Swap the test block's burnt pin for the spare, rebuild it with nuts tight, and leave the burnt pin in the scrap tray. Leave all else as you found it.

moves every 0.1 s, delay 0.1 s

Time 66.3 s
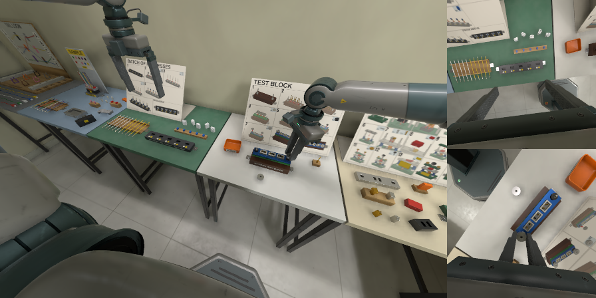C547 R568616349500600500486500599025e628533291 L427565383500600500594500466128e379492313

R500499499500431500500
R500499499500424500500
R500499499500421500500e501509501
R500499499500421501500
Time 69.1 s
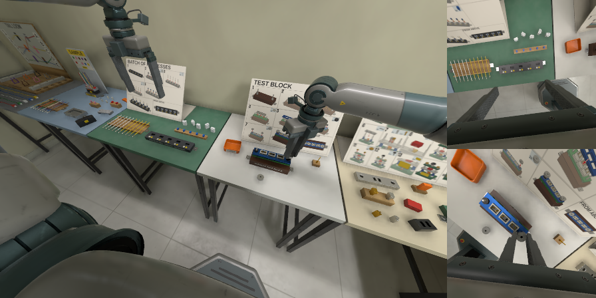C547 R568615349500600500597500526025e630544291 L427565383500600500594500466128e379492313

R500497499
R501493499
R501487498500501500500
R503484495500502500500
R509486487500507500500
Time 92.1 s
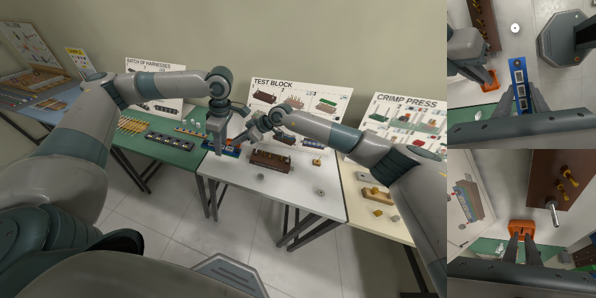C547 R511626380441577525461500408017e611573302 L497610352500600500464500407040e413551355

hold
hold
hold
R501495498
R501489498
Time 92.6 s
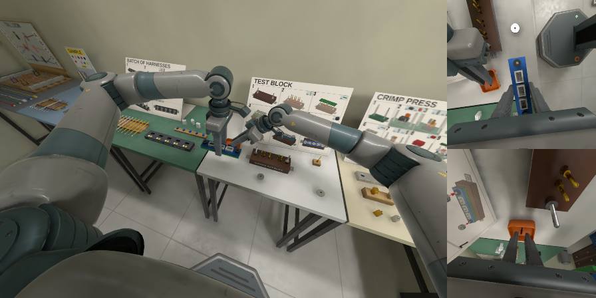C547 R511626380441577525461500408017e611573302 L497610352500600500464500407040e413551355

R501478499
R501468499
R504459498500500499500
R510456495499500498515
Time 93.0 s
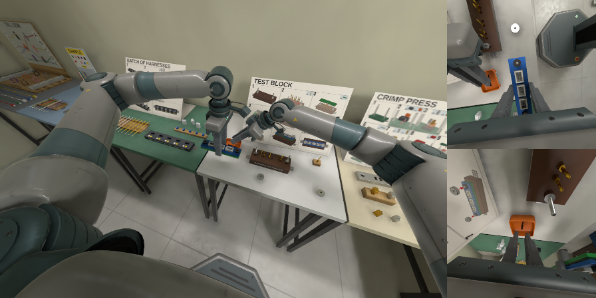C547 R511619380441577525461500408017e611569303 L497610352500600500464500407040e413551355

R522460492498500495500
R535467489497499492500
R551478486496499489500
R563487482495499486500
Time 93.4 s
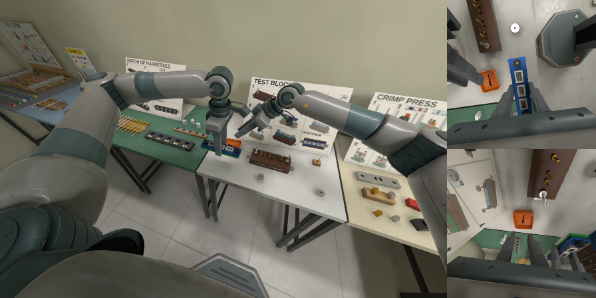C547 R520608378446581523461500408032e616560302 L497610352500600500464500407040e413551355

R572494480494499484500
R577497478493499483500
R579498477493499483500e524475482
R580499477492499482500e523476481
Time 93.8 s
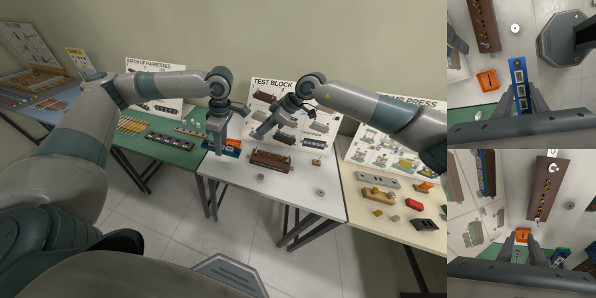C547 R542607372460590518462501408032e624552296 L497610352500600500464500407040e413551355

R581499477492498482500e522476480
R581499477492498482500
R582499477492499482500
R581499477492499482500
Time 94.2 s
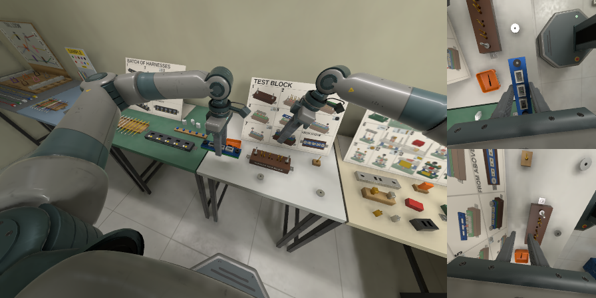C547 R566607365477597510463501407032e631545289 L497610352500600500464500407040e413551355

R578499478493499483500
R573501479493499484500
R566504481494499487500
R557508483495499490500
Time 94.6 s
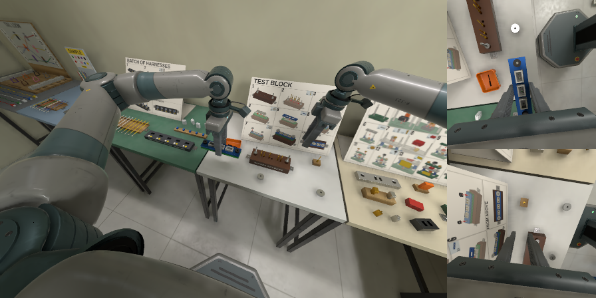C547 R589607359494600503464500407032e636542284 L497610352500600500464500407040e413551355

R547512486497500493500
R538514489
R530514491
R523513493
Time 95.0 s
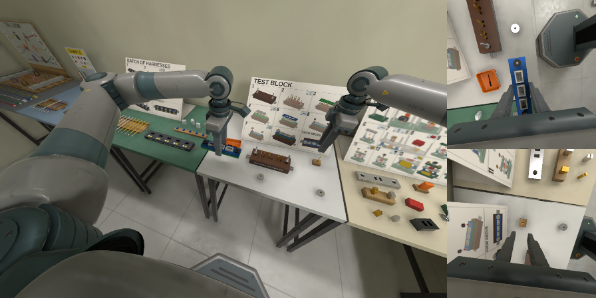C547 R602611356499600500464500407032e641543279 L497610352500600500464500407040e412551355

R516510495
R510507496
R505504498
hold
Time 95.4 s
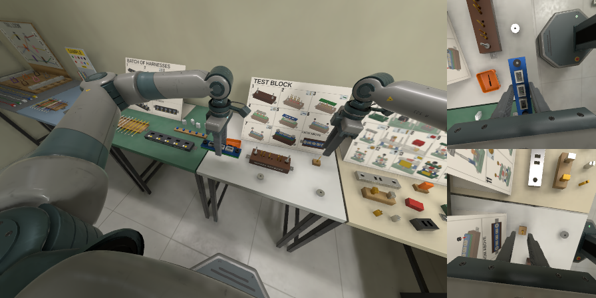C547 R606614355500600500464500407032e642545277 L497610352500600500464500407040e412551355

R501500499
hold
hold
R499502498500500500488
R499506498
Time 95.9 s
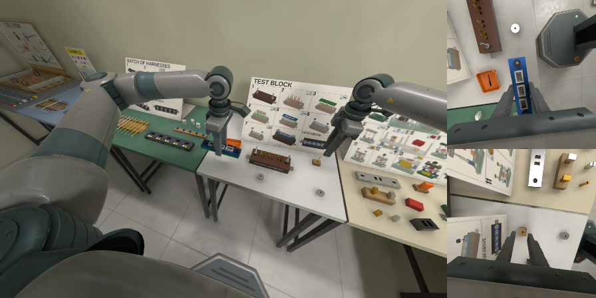C547 R607615355500600500464500407027e642545277 L497610352500600500464500407040e413551355

R498513497
R498520497e499509502
R498522496e499508502
R498521497e499509502
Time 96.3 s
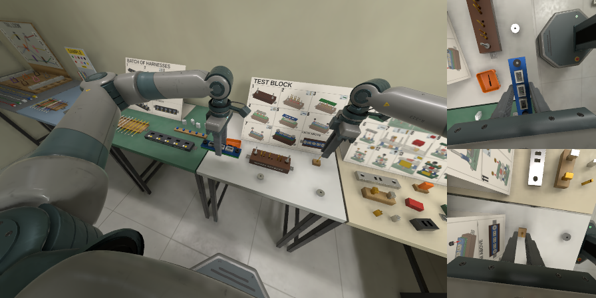C547 R606620354500600500464500407020e643547277 L497610352500600500464500407040e413551355

R498516497
R498511498
R499506498
hold
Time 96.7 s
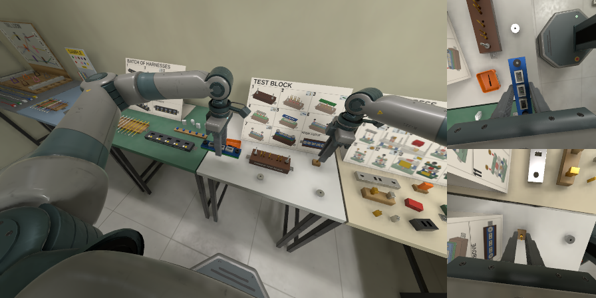C547 R606625354500600500464500407020e643549277 L497610352500600500464500407040e412551355

hold
R499500499500499500480
hold
hold
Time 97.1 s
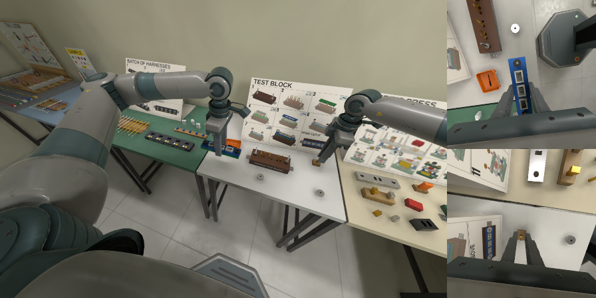C547 R606625353500600500465500406002e643550277 L497610352500600500464500407040e412551355

hold
R500499499
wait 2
R500494499
R500489499
R499478499
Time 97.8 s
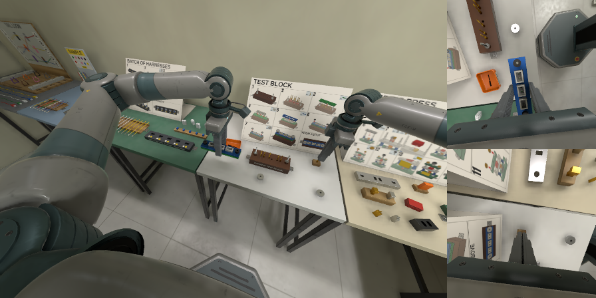C547 R606624353500600500465500406001e643549277 L497610352500600500464500407040e412551355

R497469499
R490463498
R481462498
R466465497
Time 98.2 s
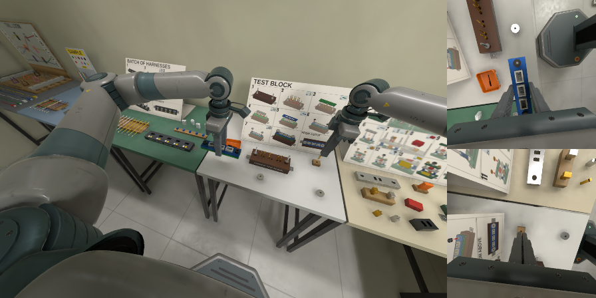C547 R604615353500600500465500406001e642545277 L497610352500600500464500407040e412551355

R453469496
R441474496
R434479496
R429483498e468488532
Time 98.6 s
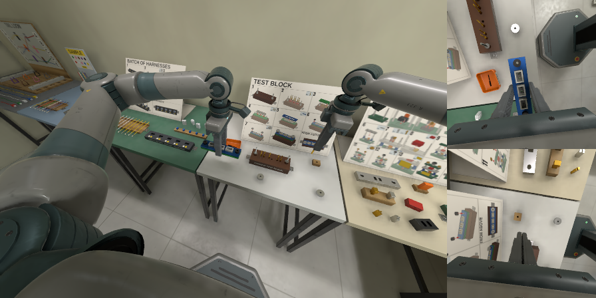C547 R588607352500600500465500406001e637540283 L497610352500600500464500407040e413551355

R427488500e464489534
R428494502e461492535
R432500504
R443507504
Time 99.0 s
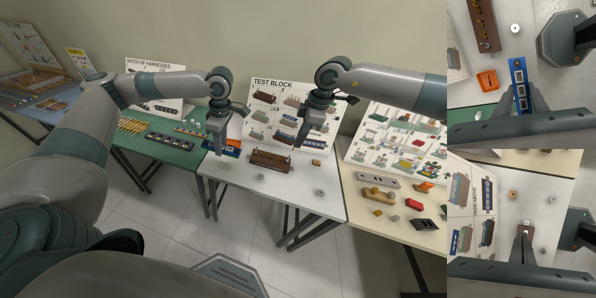C547 R566604353500600500465500406001e626536293 L497610352500600500464500407040e413551355

R455514503
R471522501
R484527500
R493527499
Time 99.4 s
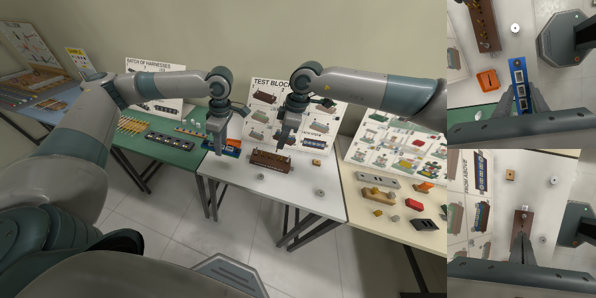C547 R555609354500600500465500406001e619539298 L497610352500600500464500407040e413551355

R497524499
R499518499
R500512499
R500507499
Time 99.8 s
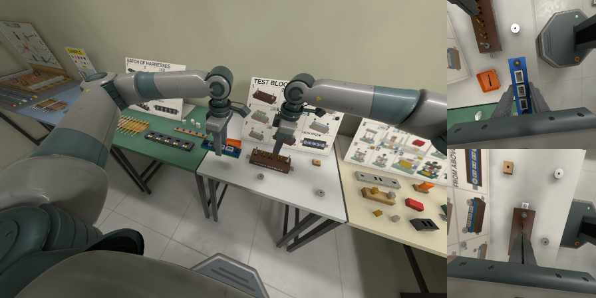C547 R554616354500600500465499406001e619543299 L497610352500600500464500407040e413551355

hold
hold
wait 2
R501500499
R501502498
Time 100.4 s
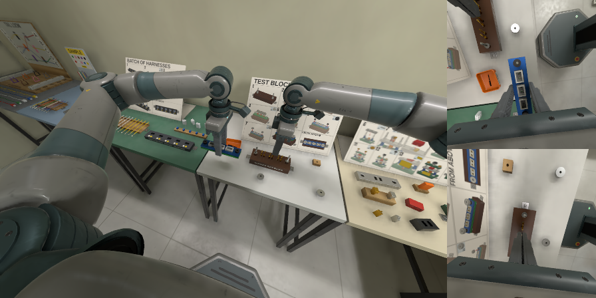C547 R554617354500600500465500406001e619544299 L497610352500600500464500407040e413551355

R501504498
R501505498
R500506499
R500506499
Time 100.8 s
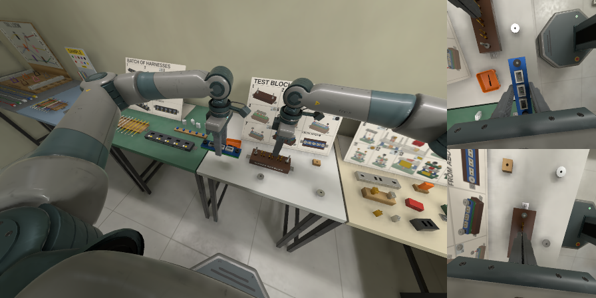C547 R554618354500600500465500406001e619545299 L497610352500600500464500407040e413551355

R500506499
R500506499
R500505499
hold
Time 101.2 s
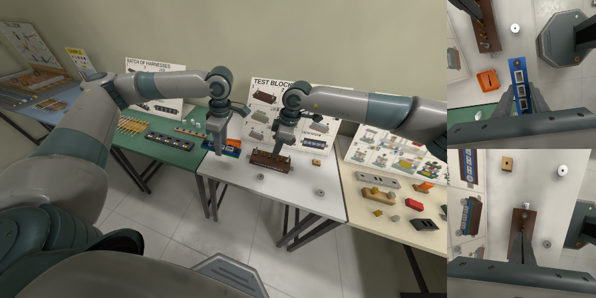C547 R554621354500600500465500406001e619546299 L497610352500600500464500407040e413551355

hold
R500500499
hold
hold
R500500499500501500519
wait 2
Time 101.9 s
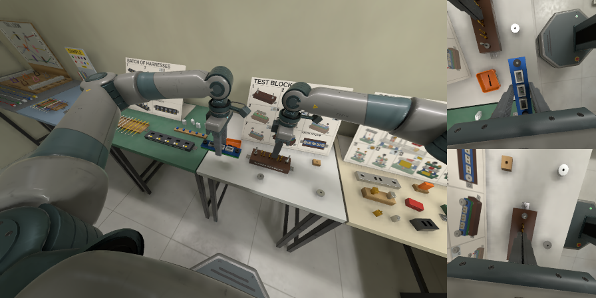C547 R554621354500600500465500406021e619546299 L497610352500600500464500407040e413551355

hold
R500496498
R500491498
R501481498501499500500 L503498499
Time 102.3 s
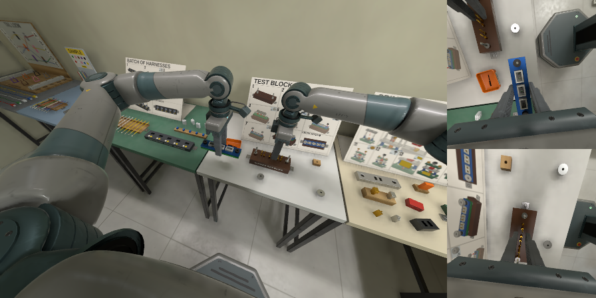C547 R554621354500600500464500407020e619546299 L497610352500600500464500407040e413551355

R502470497 L509498500
R508464492500497500532 L520498500
R516465484500494500500 L534498501
R528473473500490500500 L549498501
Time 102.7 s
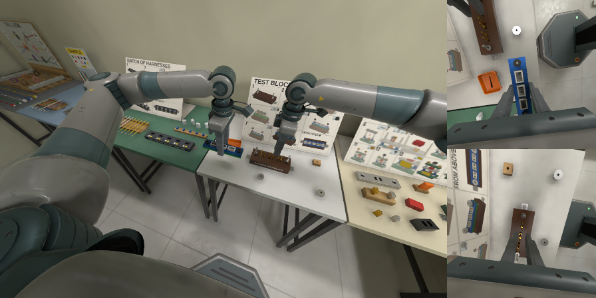C547 R556611353500600500467500406020e621541297 L502610352500600500464500407040e418551357

R539484461500486500500e539492466 L563498502
R548492452500483500500e547495456 L571498502
R553497446500481500500 L576498503
R555500444499479500500 L576498503
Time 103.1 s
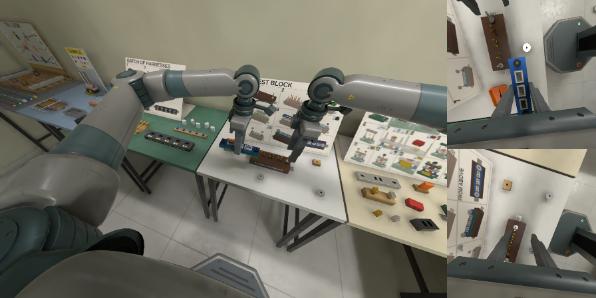C547 R569608340500600501482501402052e634538285 L521609353499600499464499407040e437551360

R553502445499479500500 L575498503
R548506450499479500500 L568499502e567498496
R541510457499479500500 L560501502e559499494
R532515466499479500500 L546503501e546501494
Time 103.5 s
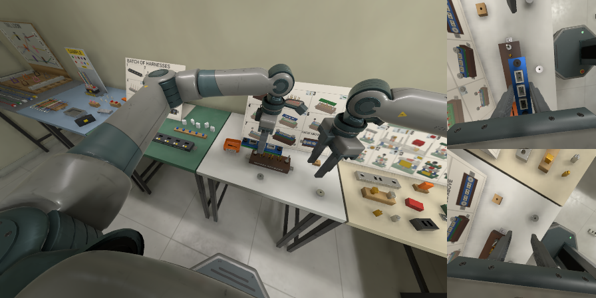C547 R584610325499600501505501400052e648541268 L542610355499600499464499407040e458551359

R523520474499479499500 L533506501e532504495
R516522482499481499500 L519508501e520506497
R510521487500483499500 L509508501e510505499
R507518491500486500500 L503507500
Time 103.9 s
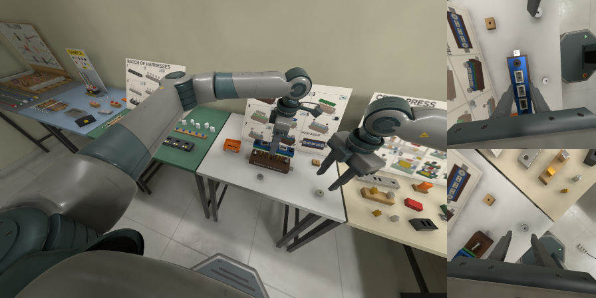C547 R590616318500600500525500403052e652545260 L551612355500600500464500407040e466551358

R504513494500490500500 L501505499
R502508496500494500500
L499501499
hold
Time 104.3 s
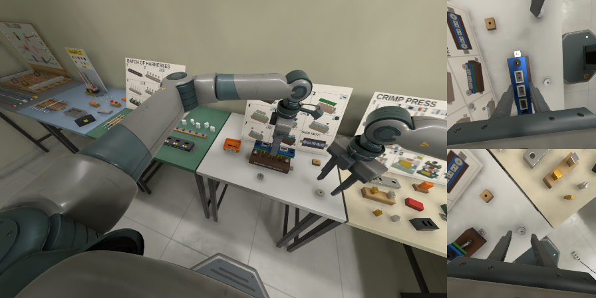C547 R592619317500600500534500406052e653547259 L551613355500600500464500407040e467552358

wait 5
R498498501 L498498500
hold
hold
R498499500
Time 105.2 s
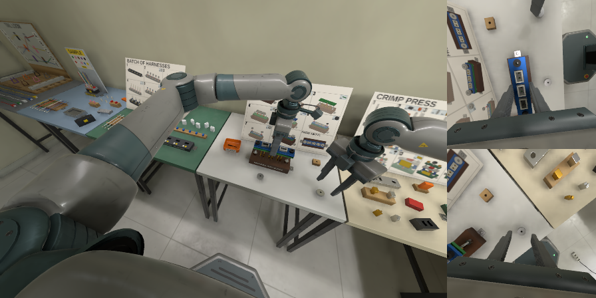C547 R592619317500600500534500406052e653547259 L551614355500600500464500407040e466552358

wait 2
L498500499
L498502499
L498504499
L499506500
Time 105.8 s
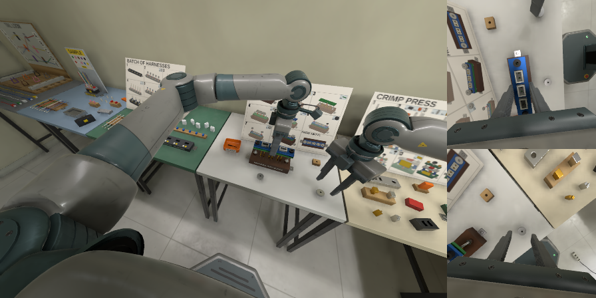C547 R592619317500600500534500406052e653547259 L551614355500600500464500407040e466552358

L499506500
L499506500
L499506499
L499506499
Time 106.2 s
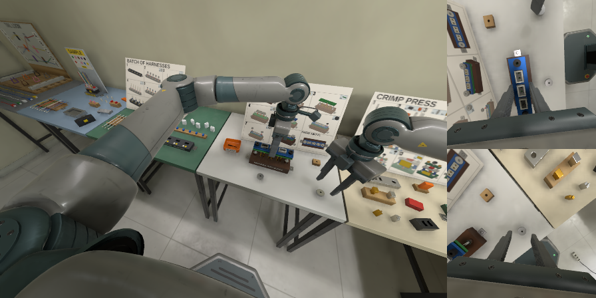C547 R591619317500600500534500406052e653547259 L551616355500600500464500407040e466554358

L499507499
L499507499
L499506499
L499506499
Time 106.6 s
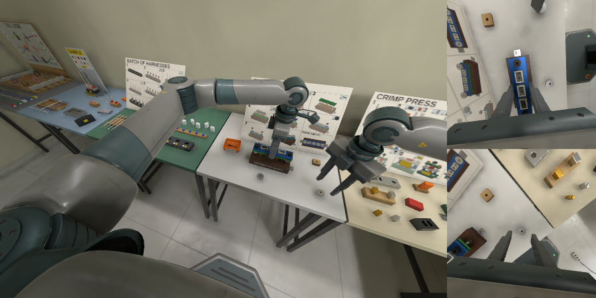C547 R592619317500600500534500406052e653547259 L551619355500600500464500407040e466555358

L499506499
L498506499
L498506500
L498506500
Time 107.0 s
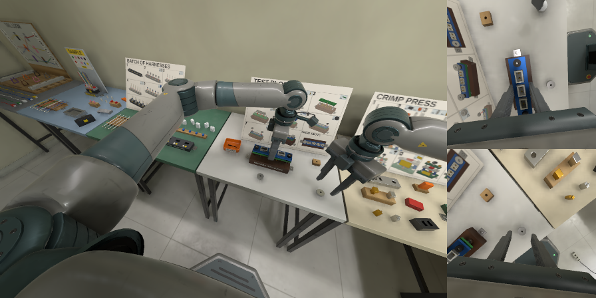C547 R592619317500600500534500406052e653547259 L551621355500600500464500407040e466557358

L499507499
L499507499
L499505499
hold
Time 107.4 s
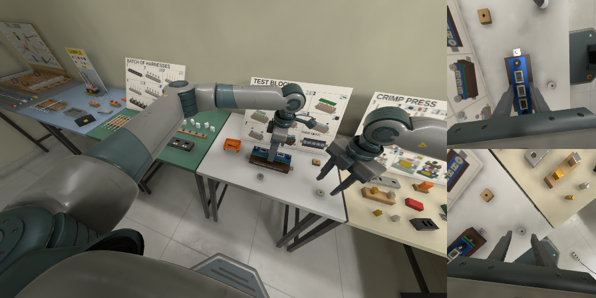C547 R592619317500600500534500406052e653547259 L551623355500600500464500407040e466558358

hold
hold
hold
R499501499500500500493 L499500499500500500523
R499505499
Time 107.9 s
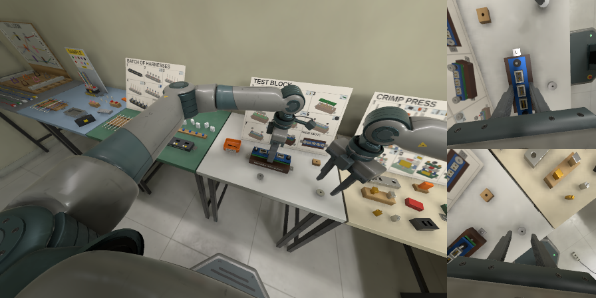C547 R592619317500600500534500406045e653547259 L551624355500600500464500407051e466558358

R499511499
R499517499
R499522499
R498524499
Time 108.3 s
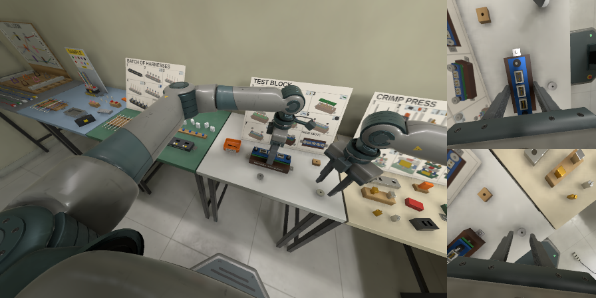C547 R592624317500600500534500406045e653550259 L551624355500600500464500407063e466559358

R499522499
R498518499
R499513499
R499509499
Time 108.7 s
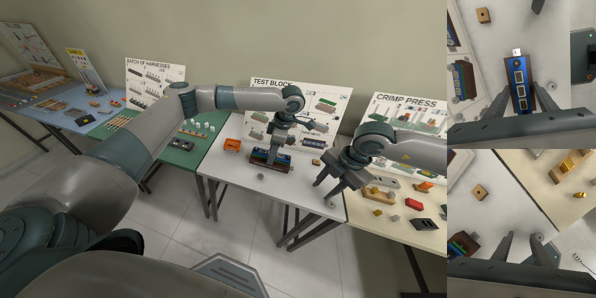C547 R591630317500600500534500406045e653553260 L551624355500600500464500407063e466559358

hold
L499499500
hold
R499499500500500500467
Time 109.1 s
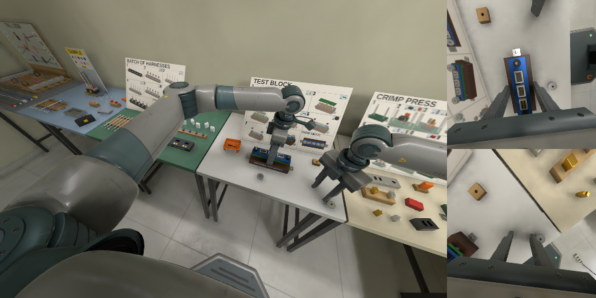C547 R592632317500600500534500406045e653554259 L551624355500600500464500407063e466559358

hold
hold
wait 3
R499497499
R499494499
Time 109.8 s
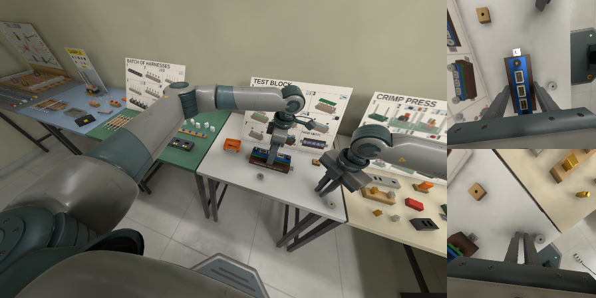C547 R592632317499600500534500406012e653554260 L551624355500600500464500407063e466559358

R499490499e499492502
R499485498500500499540
R500483495
R502482490
